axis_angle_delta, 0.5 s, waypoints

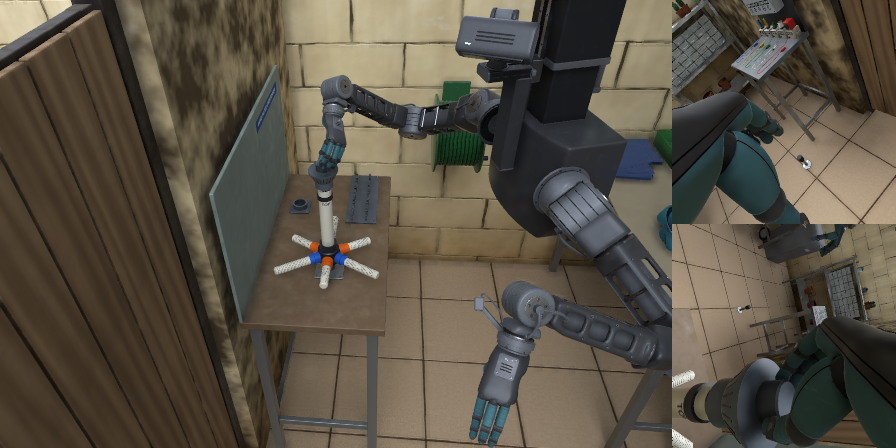R 514 -288 1237, 52 13 -85, -23 97 1, 37, tips 15 20 124, 21 71 126, 4 72 126, -12 66 121. L 345 529 1163, 5 1 -100, -60 -80 -3, 96, tips 15 12 123, 21 -106 124, 4 -106 125, -13 -107 122. Base. Camera 679 1019 2054, -11 -77 -62, -98 18 -4

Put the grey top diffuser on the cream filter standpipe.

right position: 0.0 -0.1 -2.2; rotation: -0.52 -0.80 -0.30 0.1; gripper: 2.2; thumb: 0.2 2.0 -0.5; index: -0.1 -1.3 -0.3; middle: 0.0 -0.9 -0.2; ring: 0.0 0.1 0.0
left position: 0.0 0.0 0.0
base: 0.0 0.0 0.0
